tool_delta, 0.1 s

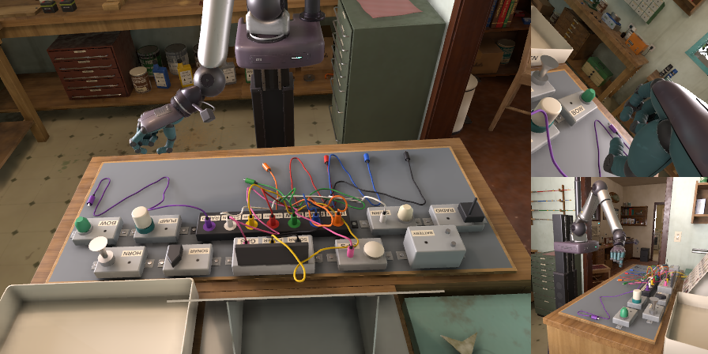R -328 617 766, -35 93 -13, -85 -38 -38, 12, tips 17 28 106, 18 66 108, 6 43 74, -10 40 66, -22 40 59. Base. Camera 1708, -4 68 73, 100 6 0

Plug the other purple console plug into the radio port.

R457556549502514524501t500500500i500500500m499500500r500500499l500500499
